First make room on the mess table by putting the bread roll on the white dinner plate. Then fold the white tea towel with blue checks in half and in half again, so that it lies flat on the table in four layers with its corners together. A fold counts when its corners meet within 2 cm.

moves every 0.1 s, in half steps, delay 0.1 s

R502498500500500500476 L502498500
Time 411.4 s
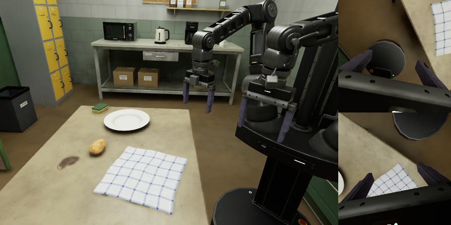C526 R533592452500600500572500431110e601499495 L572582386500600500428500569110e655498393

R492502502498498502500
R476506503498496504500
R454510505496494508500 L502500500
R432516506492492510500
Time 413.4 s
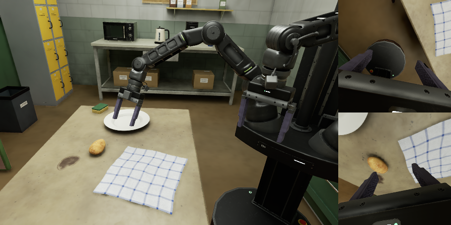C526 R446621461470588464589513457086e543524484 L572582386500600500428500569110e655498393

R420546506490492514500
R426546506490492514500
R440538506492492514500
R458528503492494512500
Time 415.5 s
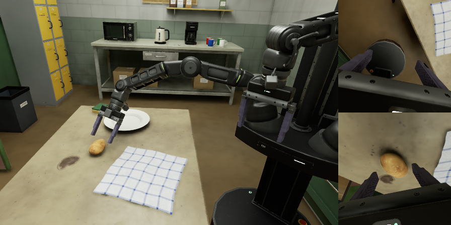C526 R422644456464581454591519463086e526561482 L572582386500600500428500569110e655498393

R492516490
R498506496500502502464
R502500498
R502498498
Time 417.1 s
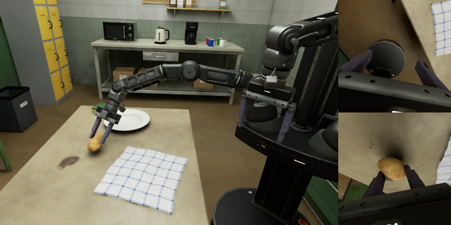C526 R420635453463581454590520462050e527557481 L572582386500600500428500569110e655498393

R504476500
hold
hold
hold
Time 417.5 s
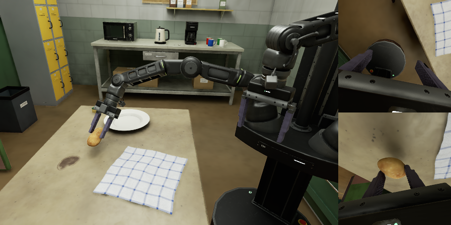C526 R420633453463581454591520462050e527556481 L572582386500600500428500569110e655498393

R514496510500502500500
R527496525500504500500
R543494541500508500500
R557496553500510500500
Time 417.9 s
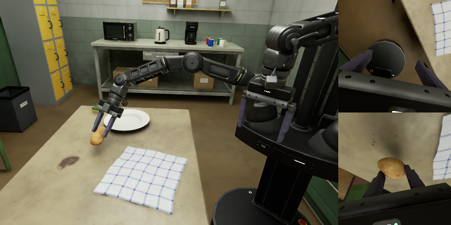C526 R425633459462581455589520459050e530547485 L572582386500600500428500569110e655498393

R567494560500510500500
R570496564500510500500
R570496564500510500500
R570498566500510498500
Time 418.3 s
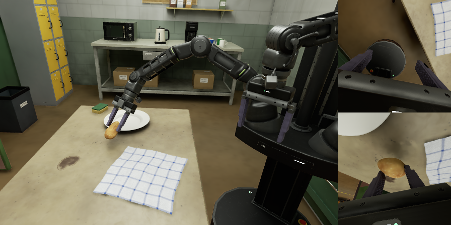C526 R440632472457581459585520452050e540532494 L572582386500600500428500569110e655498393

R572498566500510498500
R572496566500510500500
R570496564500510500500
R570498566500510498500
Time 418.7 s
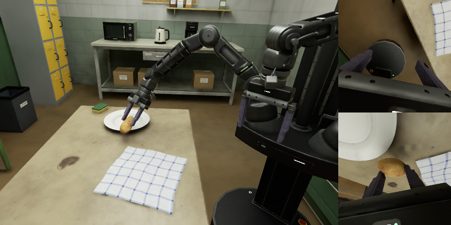C526 R455632487454581463581520445050e550523500 L572582386500600500428500569110e655498393

R570498566500510498500
R568502564500510500500
R563522558500508500500
R555542549500506500500
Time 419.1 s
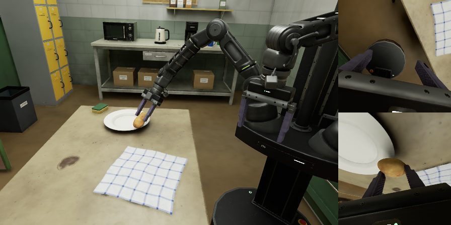C526 R471635502452581467576520439050e558518504 L572582386500600500428500569110e655498393

R535554533
R516556514
R506542502
R504526500500500500530
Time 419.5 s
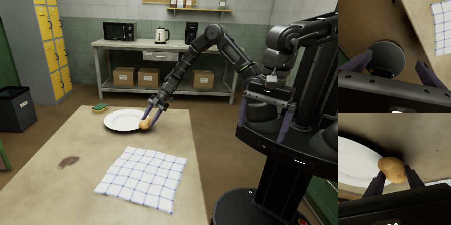C526 R474645506451581467576520438050e556524509 L572581386500600500428500569110e655498393

hold
R504504500
hold
hold
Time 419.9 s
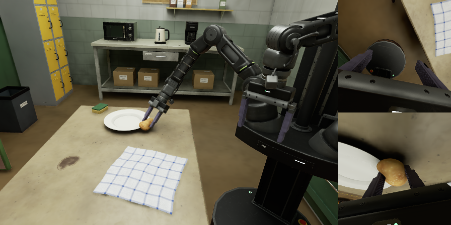C526 R474646506451581467576521438056e556524510 L572582386500600500428500569110e655498393

hold
hold
hold
hold
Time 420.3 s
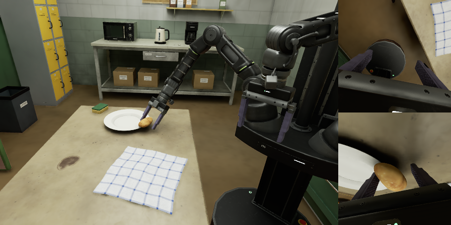C526 R474647506451581467576520438080e556525510 L572582386500600500428500569110e655498393

hold
hold
hold
hold
R502498498506502498500
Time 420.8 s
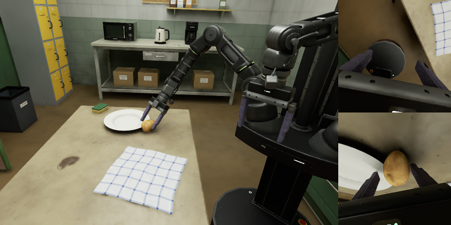C526 R474647506451581467576520438080e556525510 L572582386500600500428500569110e655498393

R504498498514502498500
R506496498524504497500
R506498498530506495500
R506498498532506495500
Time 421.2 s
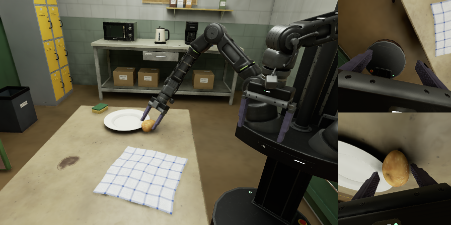C526 R475647505453585479575526439080e556520505 L572581386500600500428500569110e655498393

R508500498530506495500
R506498498528506497500
R506498498526506497500
R508500498522504497500
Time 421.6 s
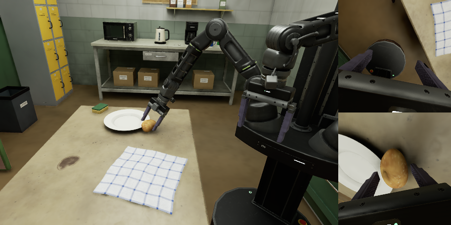C526 R476647505455589500573537443080e554516493 L572582386500600500428500569110e655498393

R504500498520504497500
R504498500516504498486
R500496500
R502502502502500500467
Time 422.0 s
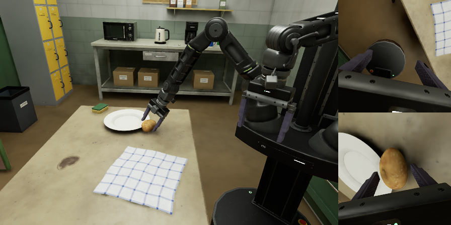C526 R476647505456589513572543446080e551515483 L572582386500600500428500569110e655498393

R500502502
R500502500
R500502500
hold
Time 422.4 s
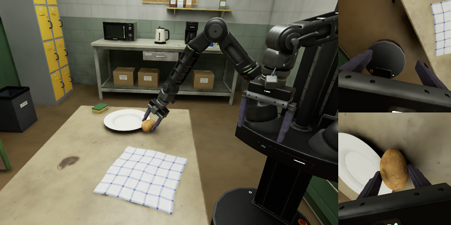C526 R476648505457589513573543447052e550516483 L572582386500600500428500569110e655498393

R500500500
R500502500500500500497
hold
R502496500
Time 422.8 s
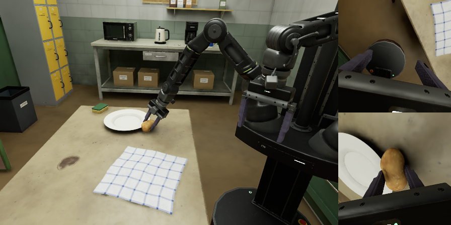C526 R475648505457589513573543447048e550517483 L572582386500600500428500569110e655498393

R502480500500500500496
R502462500
R502444500
R502440500
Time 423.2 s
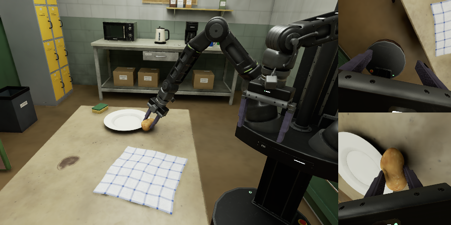C526 R476643505457589513573543447045e553513478 L572582386500600500428500569110e655498393

R502450500
R502466500
R500482500
hold
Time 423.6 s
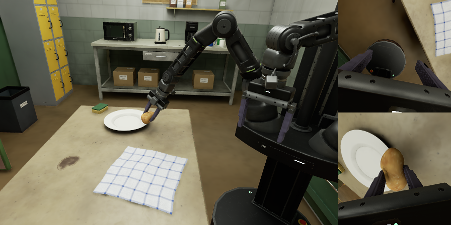C526 R476634505457589513573543447045e557509474 L572582386500600500428500569110e655498393

hold
R502498500500500500503
hold
R498498502
R486498510498494496500
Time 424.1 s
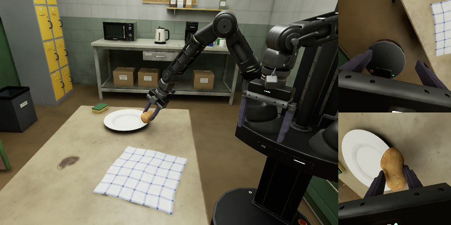C526 R475633505457589513573543446045e557510474 L572582386500600500428500569110e655498393

R468498519494488488503
R447498533490484484503
R431498540488482482503
R425498544489482480503
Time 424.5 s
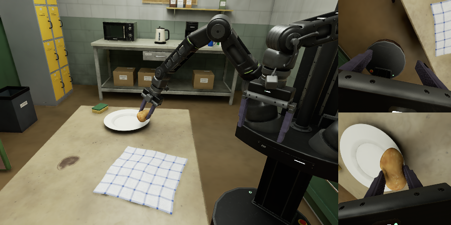C526 R466634511465594505581533452047e546519476 L572582386500600500428500569110e655498393

R429502542490482482497
R441512535492484486500
R449522527492486488500
R457530523492486488500
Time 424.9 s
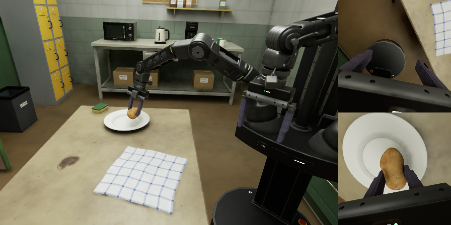C526 R451636519479598495591517461046e532542484 L572582386500600500428500569110e655498393

R472542515492488490500
R486548508494492494500
R494536502498496498500
R498518500500498502536
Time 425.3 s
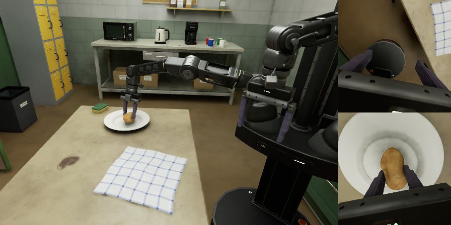C526 R446647522488599489594507468046e529564493 L572582386500600500428500569110e655498393

hold
R502496500
hold
hold
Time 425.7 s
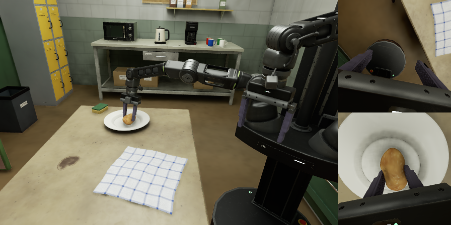C526 R445648522487599488594508468056e529564493 L572582386500600500428500569110e655498393

hold
hold
hold
hold
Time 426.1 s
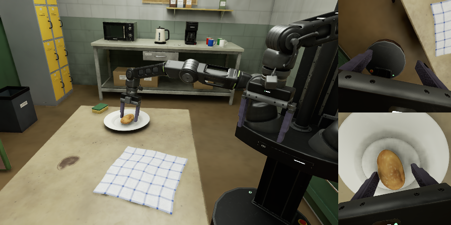C526 R445648522487599489594508468082e529564493 L572582386500600500428500569110e655498393

hold
R502484500 L496504502500504502460
R502468500 L488510506500510502460
R500450498 L478516509500516502460
R500438494500498500500 L468522511500520504500
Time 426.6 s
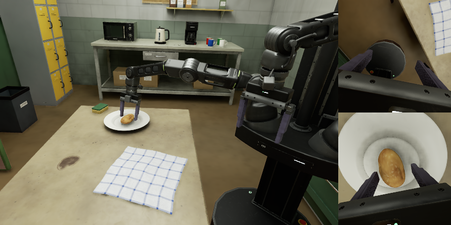C526 R445644522487599489594508468082e529561493 L570583387500600500431500573109e652498393

R503432478500492500500 L460528515498522504460
R507436458502484500500 L452532517498522504460
R510460436504474500500 L450536519500522504460
R512482420504466498460e501460444 L448536519500522504460
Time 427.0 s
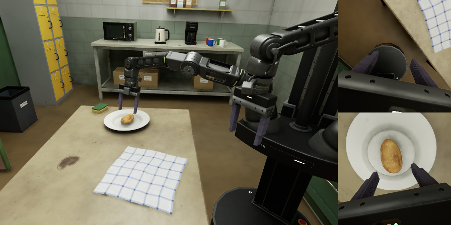C526 R445630516488599489597509477082e530549487 L560590390498600499444499583073e642502395

R512494416504462498460 L448534519500522504462
R512498416504462500460 L447534521500522506500
R514500416504462500500 L450536519500520506500
R514498416504462500500 L450538519498522506500
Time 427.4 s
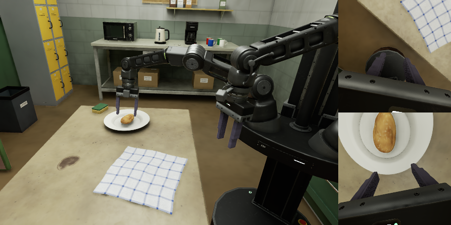C526 R447630497492599489599509505079e531542476 L547598394495600500459498591037e631508397

R512500416504464498460 L452538517498522504500
R512500416506464498464 L452538519500522504500
R512500416506462500500 L452540519500522504500
R512500416504462500500 L454542517500522506500
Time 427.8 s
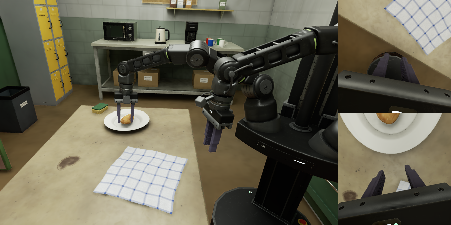C526 R450630476495599491592508537038e533538467 L534609399493600500478498597030e621516398

R512500416504464500500 L456544517500522506500
R512502416504464500500 L456546515500520504500
R512504416504462500500 L458546515500520504500
R512508418504462498500e501514460 L458548517498522506500
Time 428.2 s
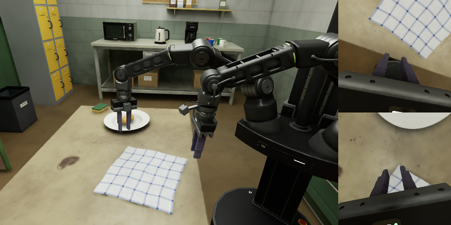C526 R452631460497600493580506559029e534537459 L525618402491600501492498600030e612526399

R512512418504464498500e499520460 L460548515498522506500
R512518418504464500500e499520462 L462550515500522504500
R512522420504462500500e499524462 L464552513500522504500
R512524422504462500500 L466550511500522506500
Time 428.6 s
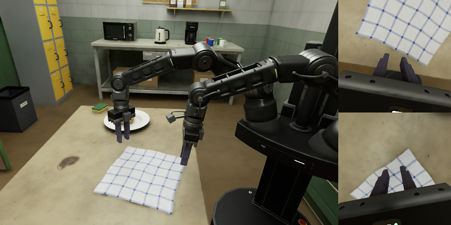C526 R454635442500600496560503580029e534541450 L516629405489599502509499600030e604538399

R510522428504462500500 L470544511500522506500
R510518436504464500500 L478538509498520504500
R509514452502472500500 L486528506500516504500
R507508468502480500500 L490518504500512504500
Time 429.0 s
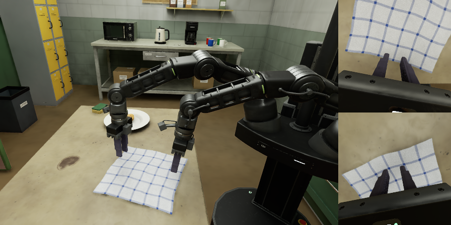C526 R455640426501600499534500594029e534546444 L509640407486599504526500597030e600548400

R504502484 L496506502500506502500
R504498494500496502500
hold
hold
